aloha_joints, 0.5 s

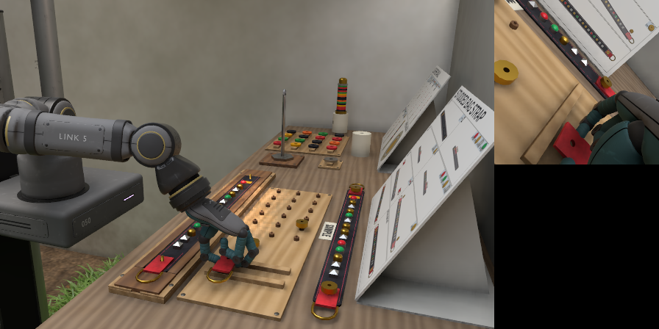R joints 80 79 87 97 -92 50 20, 551 -177 795, 0 0 -100, 100 2 0, 13, tips 14 21 91, 15 56 92, 6 37 54. Torso joints 433. Base. Camera 778 -741 1140, -32 91 -28, 94 33 1
[1.396, 1.385, 1.513, 1.695, -1.606, 0.875, 0.356, 0.16, 0.014, 0.021, 0.091, 0.015, 0.056, 0.092, 0.006, 0.037, 0.054, 0.433, 0.000, 0.000, 0.000]

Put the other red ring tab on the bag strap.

[1.344, 1.519, 1.652, 1.717, -1.318, 1.021, -0.312, 0.00, 0.015, 0.029, 0.088, 0.017, 0.046, 0.088, 0.006, 0.037, 0.053, 0.433, 0.000, 0.000, 0.000]
